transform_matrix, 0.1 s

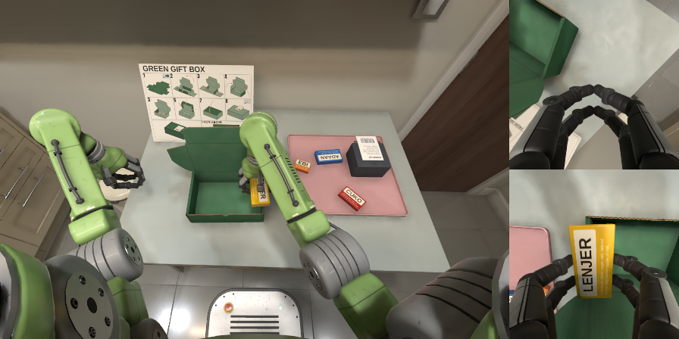R 459 -11 123, 0 -1 -100, -8 100 -1, 50, tips 18 -34 146, 18 32 146, -18 32 146, -18 -34 146. L 456 364 159, 8 -22 -97, -49 84 -23, 0, tips 19 5 146, 18 -7 146, -18 -7 146, -18 6 146. Base. Head 0 57. Camera 103 2 770, 54 0 -84, 0 -100 0
right matrix: -0.997 -0.077 -0.005 0.459 -0.077 0.997 -0.010 -0.011 0.005 -0.010 -1.000 0.123; gripper: 0.050; thumb: 0.018 -0.034 0.146; index: 0.018 0.032 0.146; middle: -0.018 0.032 0.146; ring: -0.018 -0.034 0.146
left matrix: -0.868 -0.490 0.078 0.456 -0.495 0.842 -0.216 0.364 0.040 -0.226 -0.973 0.159; gripper: 0.000; thumb: 0.019 0.005 0.146; index: 0.018 -0.007 0.146; middle: -0.018 -0.007 0.146; ring: -0.018 0.006 0.146
base: 0.000 0.000 0.000
head: 0.002 1.000

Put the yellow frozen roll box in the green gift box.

right matrix: -0.999 -0.051 0.003 0.462 -0.051 0.999 -0.002 0.043 -0.003 -0.002 -1.000 0.123; gripper: 0.036; thumb: 0.019 -0.022 0.143; index: 0.018 0.010 0.140; middle: -0.018 0.011 0.141; ring: -0.018 -0.008 0.139
left matrix: -0.868 -0.490 0.079 0.456 -0.495 0.842 -0.216 0.364 0.040 -0.226 -0.973 0.159; thumb: 0.019 0.003 0.145; index: 0.018 -0.003 0.145; middle: -0.018 -0.002 0.144; ring: -0.018 0.002 0.144
